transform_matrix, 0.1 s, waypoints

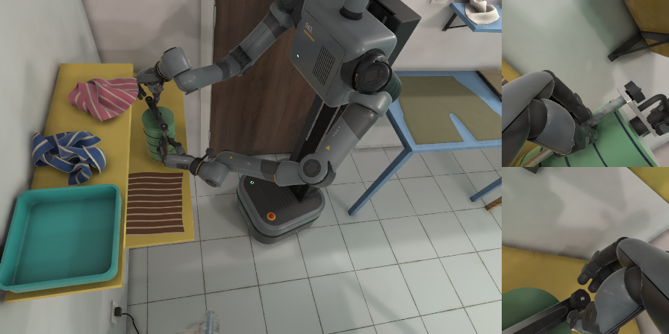R 629 -208 233, 3 -4 -100, 63 -78 5, 35, tips 17 21 124, 26 73 125, 6 72 125, -13 41 66. L 618 -76 148, 2 -100 1, -100 -2 0, 0, tips 17 -41 123, 24 -53 124, 6 -51 123, -13 -55 120. Base. Camera 768 619 1026, -36 -45 -82, -88 45 14
right matrix: 0.777 0.629 0.026 0.629 0.629 -0.776 -0.038 -0.208 -0.003 0.046 -0.999 0.233; gripper: 0.035; thumb: 0.017 0.021 0.124; index: 0.026 0.073 0.125; middle: 0.006 0.072 0.125; ring: -0.013 0.041 0.066
left matrix: 0.001 -1.000 0.024 0.618 0.011 -0.024 -1.000 -0.076 1.000 0.001 0.010 0.148; gripper: 0.000; thumb: 0.017 -0.041 0.123; index: 0.024 -0.053 0.124; middle: 0.006 -0.051 0.123; ring: -0.013 -0.055 0.120
base: 0.000 0.000 0.000

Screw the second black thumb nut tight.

right matrix: 0.777 0.629 0.027 0.628 0.630 -0.776 -0.038 -0.208 -0.003 0.047 -0.999 0.233; gripper: 0.034; ring: -0.013 0.040 0.067
left matrix: -0.004 -1.000 0.030 0.617 0.014 -0.030 -0.999 -0.076 1.000 -0.003 0.014 0.149; thumb: 0.023 -0.065 0.112; index: 0.022 -0.034 0.115; middle: 0.006 -0.053 0.125; ring: -0.013 -0.050 0.118
